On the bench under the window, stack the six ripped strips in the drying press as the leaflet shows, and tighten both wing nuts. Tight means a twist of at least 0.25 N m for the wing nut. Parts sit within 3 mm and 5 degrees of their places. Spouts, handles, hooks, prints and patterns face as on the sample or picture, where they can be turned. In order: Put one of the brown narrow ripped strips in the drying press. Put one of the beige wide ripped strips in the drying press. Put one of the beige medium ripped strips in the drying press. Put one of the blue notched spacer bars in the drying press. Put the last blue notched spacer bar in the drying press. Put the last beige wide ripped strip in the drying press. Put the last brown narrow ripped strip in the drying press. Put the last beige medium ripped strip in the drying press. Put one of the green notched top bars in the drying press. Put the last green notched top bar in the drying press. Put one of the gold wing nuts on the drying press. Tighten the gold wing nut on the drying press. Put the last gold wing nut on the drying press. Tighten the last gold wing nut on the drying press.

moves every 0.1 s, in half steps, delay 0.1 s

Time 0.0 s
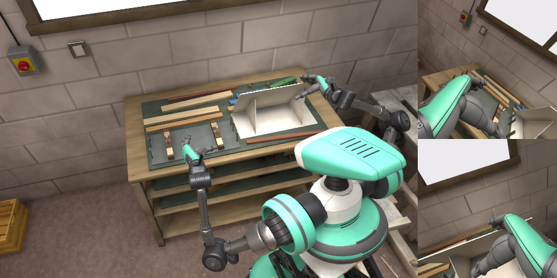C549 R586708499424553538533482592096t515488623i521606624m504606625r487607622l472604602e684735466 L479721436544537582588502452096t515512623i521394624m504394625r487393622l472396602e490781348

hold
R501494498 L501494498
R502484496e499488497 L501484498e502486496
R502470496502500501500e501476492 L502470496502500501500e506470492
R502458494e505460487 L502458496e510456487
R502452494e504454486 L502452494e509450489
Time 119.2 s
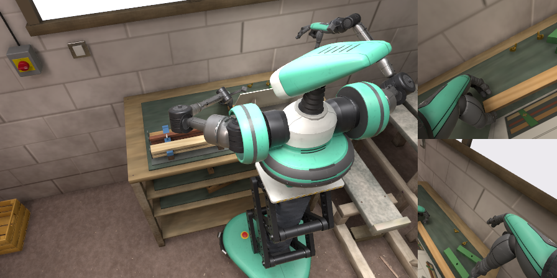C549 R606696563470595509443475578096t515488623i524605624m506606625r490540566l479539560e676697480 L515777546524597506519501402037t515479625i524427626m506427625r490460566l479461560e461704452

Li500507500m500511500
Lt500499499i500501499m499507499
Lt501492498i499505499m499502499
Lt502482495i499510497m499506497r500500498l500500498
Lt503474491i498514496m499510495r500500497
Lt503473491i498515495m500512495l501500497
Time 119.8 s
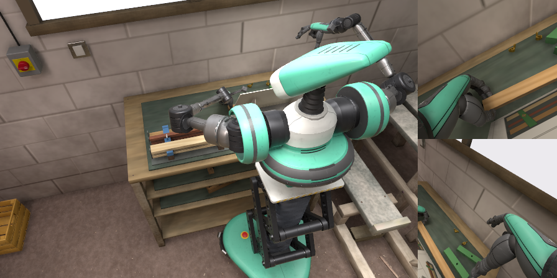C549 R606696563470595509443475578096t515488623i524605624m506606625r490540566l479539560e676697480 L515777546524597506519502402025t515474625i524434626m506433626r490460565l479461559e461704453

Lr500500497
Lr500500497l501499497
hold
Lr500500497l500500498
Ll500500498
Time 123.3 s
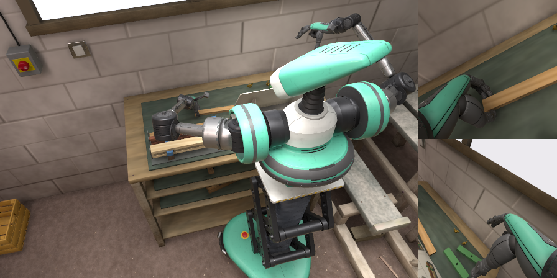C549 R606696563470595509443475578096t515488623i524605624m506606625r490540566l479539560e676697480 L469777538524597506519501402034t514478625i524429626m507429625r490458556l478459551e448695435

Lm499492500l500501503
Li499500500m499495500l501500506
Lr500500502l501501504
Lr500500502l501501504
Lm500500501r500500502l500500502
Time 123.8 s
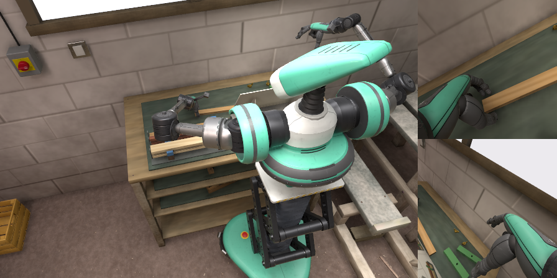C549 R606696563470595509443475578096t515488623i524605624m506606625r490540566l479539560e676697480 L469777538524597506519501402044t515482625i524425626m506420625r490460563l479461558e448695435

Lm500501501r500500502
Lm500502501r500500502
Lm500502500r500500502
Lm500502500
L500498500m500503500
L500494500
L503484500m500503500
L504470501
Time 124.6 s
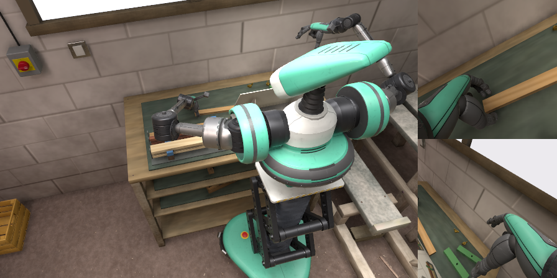C549 R606696563470595509443475578096t515488623i524605624m506606625r490540566l479539560e676697480 L469776538524597505519501402043t515482625i524425626m506423626r490460566l479461560e448695435

L516464502
L536464505501502498500
L562474507
L586484512500504497500
L604494515e517506538
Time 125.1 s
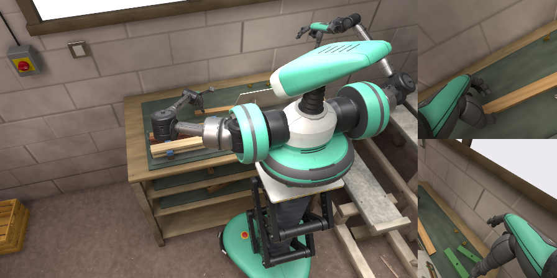C549 R606696563470595509443475578096t515488623i524605624m506606625r490540566l479539560e676697480 L478769539524597506518501402042t515482625i523425626m506424626r490460566l479461560e447693435

L612502516500504497500e524510548
L610506517
L599508514501504498500
L577506510
L552504507
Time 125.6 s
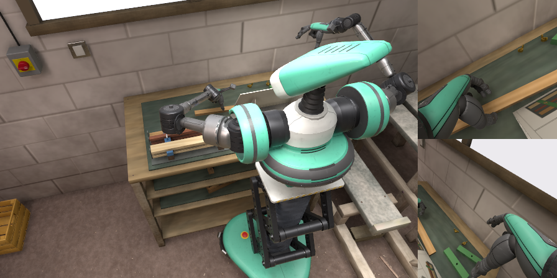C549 R606696563470595509443475578096t515488623i524605624m506606625r490540566l479539560e676697480 L505769543526596505515501401042t515482625i523425626m506424626r490460566l479461560e453697445

L528502503
L512500501498500499500
hold
hold
hold
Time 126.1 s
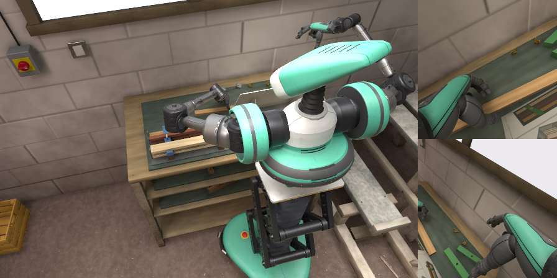C549 R606696563470595509443475578096t515488623i524605624m506606625r490540566l479539560e676697480 L510770544527596504515500401042t515482625i523425626m506424626r490460566l479461560e456699449

L504504501502500501500
L512510504500500503500
L518516506501500506500
L517520508501500506500
L510522503
L503524500499500502500
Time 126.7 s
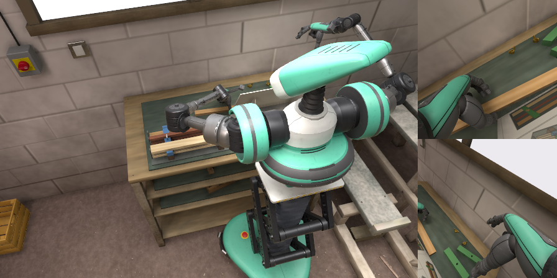C549 R606696563470595509443475578096t515488623i524605624m506606625r490540566l479539560e676697480 L513773545524597505515502401042t515482625i523425626m506424626r490460566l479461560e458700451

L500518500
L500512500
L500508500
Le500496503
hold
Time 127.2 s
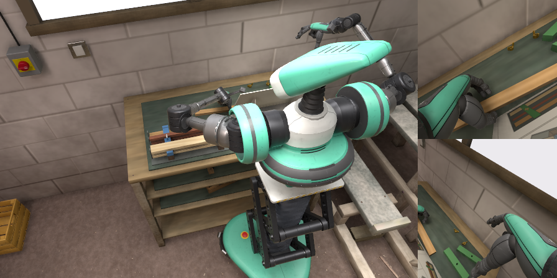C549 R606696563470595509443475578096t515488623i524605624m506606625r490540566l479539560e676697480 L513777545523597505515501401040t515480624i523425626m506425625r490460566l479461560e460702452

Lt500498500i500505500m500503500
Lt500492500i500510500m500508500
Lt500489500i500513499m500512500
Lt500489500i500507500m500512500
Lt500497499i500503499m500501499
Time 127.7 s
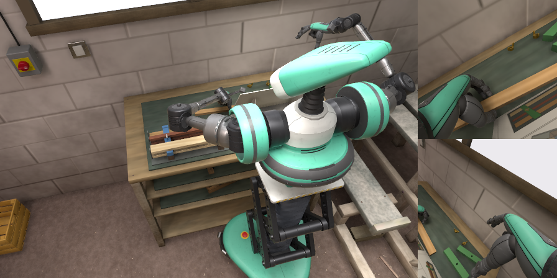C549 R606696563470595509443475578096t515488623i524605624m506606625r490540566l479539560e676697480 L513777545523597505515502401029t515475625i524433626m506430626r490460566l479461560e460702452

Lt501488496i499508497m500501498r500499498l500500498
Lt502480493i498513496m500505497r500500497l501500497
Lt502478493i498514496m500508497
Lt501484496i498512497m500506499r500500497l501499497
Lt501485496r500500497
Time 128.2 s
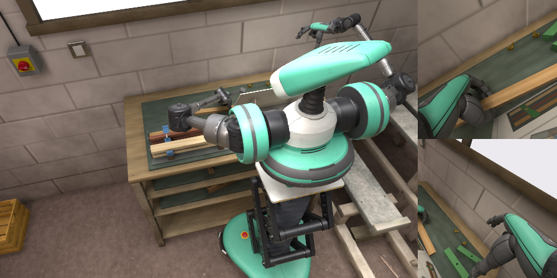C549 R606696563470595509443475578096t515488623i524605624m506606625r490540566l479539560e676697480 L513777545523597505515501401024t515472624i524434626m506433624r490460564l479461557e460702452

Ll500500498
Lt502482495i498513496m499506498r500500497l500500498
Lt502480494i498514496m499507498l500500498
Lt502477493i498516495m499508497r500499497l500499498
L498498499m500508497r500499497l500499498
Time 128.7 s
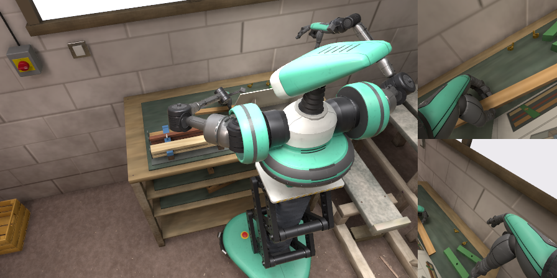C549 R606696563470595509443475578096t515488623i524605624m506606625r490540566l479539560e676697480 L513777545523597505515501401024t515473624i523434626m506433625r490460559l479460553e460702452

L494494498l500499498
L490486497t502481494i499514496m500506498r500499498
L484474498t502483495i499513496m500505498l500499499
L476466495t502481494i498514496m500506498r499499499
L464462491t502478493i497515495m500507497r499498499
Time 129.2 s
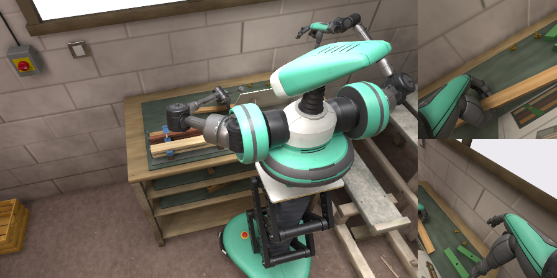C549 R606696563470595509443475578096t515488623i524605624m506606625r490540566l479539560e676697480 L511774545523597505515501401024t515473624i524434626m506433625r490458556l478458551e458700451

L446462485t503477492m500508497
L427464481500498500500
L413466476500496500500
L406468472e467468448
L400470470501496498500
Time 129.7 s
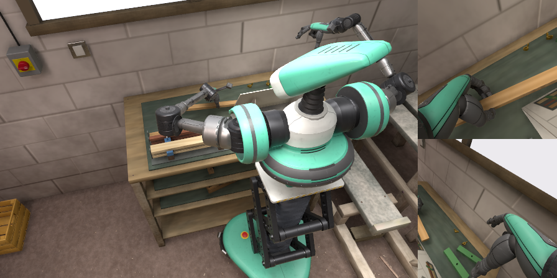C549 R606696563470595509443475578096t515488623i524605624m506606625r490540566l479539560e676697480 L494765540523597505516501401024t515472624i523434626m507433624r490457556l478458551e451695442

L398468469
L403470463500496500500
L406470455500496500500
L415474444
L420474433501496498500
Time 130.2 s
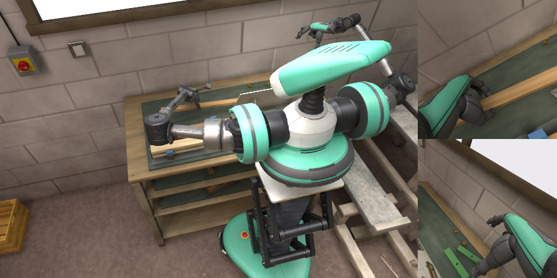C549 R606696563470595509443475578096t515488623i524605624m506606625r490540566l479539560e676697480 L469758530523597507520502402024t515472624i523434626m507433624r490457556l478458551e444689426

L434478424
L452486417498498499500
L476494415
L497502420
L509506434
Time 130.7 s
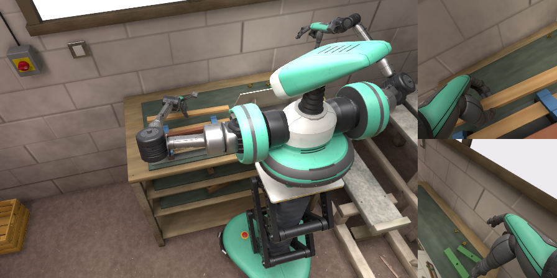C549 R606696563470595509443475578096t515488623i524605624m506606625r490540566l479539560e676697480 L457754511524597507521502402024t515472624i523434626m507433624r490457556l478458551e441684405

L512506454
L509502474
hold
L500500497
L500500500
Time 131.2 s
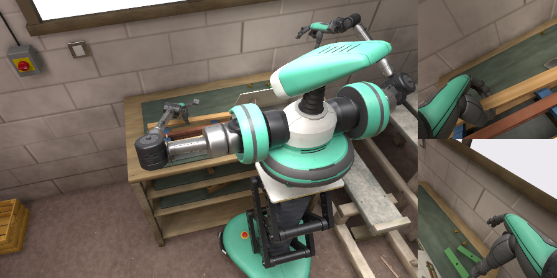C549 R606696563470595509443475578096t515488623i524605624m506606625r490540566l479539560e676697480 L459755502524597507521502402024t515472624i523434626m507433624r490457556l478458551e442682395

L500500500499500502500
Lt505477493i498516495m499508498
hold
hold
L498506499
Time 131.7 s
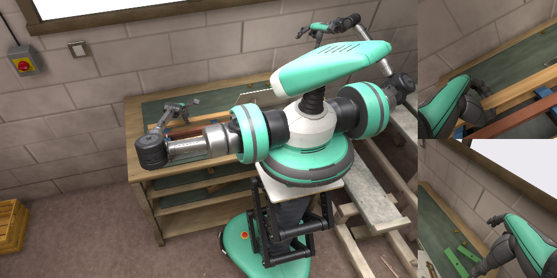C549 R606696563470595509443475578096t515488623i524605624m506606625r490540566l479539560e676697480 L459755502523597506521501402024t516473624i523434626m506434625r490457556l478458551e442682395

L498512499501498498500
L498514499501496498500
L498512499502496497500
L500510500
L500510500501496498500t502477492m500506497
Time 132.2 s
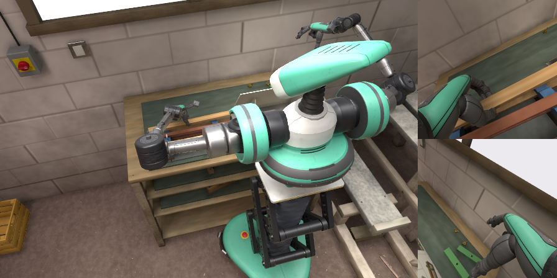C549 R606696563470595509443475578096t515488623i524605624m506606625r490540566l479539560e676697480 L459758502524597508523502403024t516473624i523434626m506434625r490457556l478458551e442682396

L500512500
L501514498
L499510502
L499504504
L501500498
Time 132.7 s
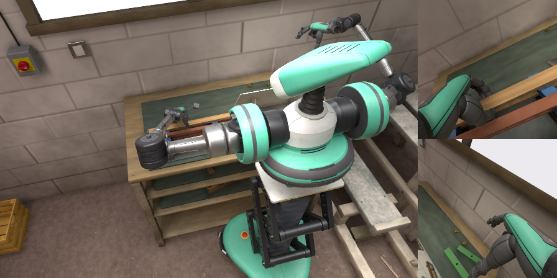C549 R606696563470595509443475578096t515488623i524605624m506606625r490540566l479539560e676697480 L458761502525597508525502403024t515473624i523434626m506433624r490457556l478458551e442683397

L503500492
L502502494
L499502502
hold
hold
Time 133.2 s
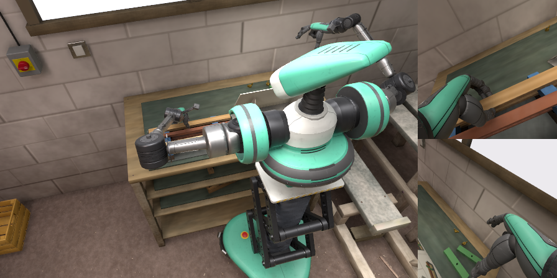C549 R606696563470595509443475578096t515488623i524605624m506606625r490540566l479539560e676697480 L459762502525597508525502403024t515472624i523434626m506433624r490457556l478458551e442683397

L500500500
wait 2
Lt502489497i499508498m500504499
Lt500501500i500501500m500501500
Li500499500m500499500
Lt500501500i500498500m500498500
Lt500501500i500497500m500497500
hold
Lt500501500
Lt500501500i500498500m500501500r500501502l500501501
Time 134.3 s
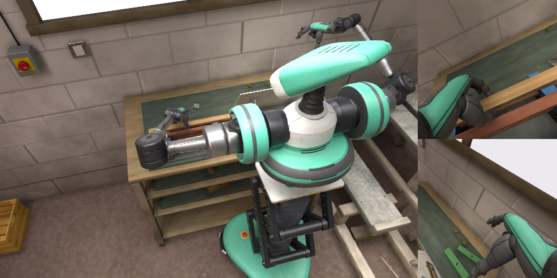C549 R606696563470595509443475578096t515488623i524605624m506606625r490540566l479539560e676697480 L458762502525597508525502403030t515475624i524430626m506430625r490457556l478458551e442683397

Li500499499m500501500r500502504l501502503
Lr501503505l501502506
Lr500501506l500501504
R500500500t500503501i500494501m500497500
R499508502499502502500t500508501i500489501m500492500 L500496500r500500504l500500502
R499518502496502502500t500512501i500486501m500488500 L500488500m500499500r500500502
